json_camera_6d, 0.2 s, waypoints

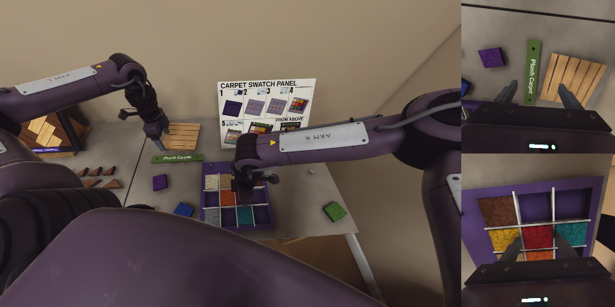R 46 159 585, 0 57 82, 7 82 -57, 71. L -278 -60 646, 0 57 82, -7 -82 57, 85. Base. Head 22 55. Camera 1435, 0 -58 -82
{"right": {"position": [0.046, 0.159, 0.585], "rotation": [0.998, -0.055, 0.038, 0.067, 0.818, -0.572], "gripper": 0.071}, "left": {"position": [-0.278, -0.060, 0.646], "rotation": [-0.997, 0.060, -0.041, -0.072, -0.817, 0.572], "gripper": 0.085}, "base": [0.000, 0.000, 0.000], "head": [0.380, 0.952]}

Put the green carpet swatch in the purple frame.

{"right": {"position": [0.047, 0.152, 0.577], "rotation": [0.998, -0.055, 0.038, 0.067, 0.818, -0.571], "gripper": 0.071}, "left": {"position": [-0.278, -0.060, 0.646], "rotation": [-0.997, 0.059, -0.041, -0.072, -0.817, 0.573], "gripper": 0.085}, "base": [0.000, 0.000, 0.000], "head": [0.380, 0.952]}
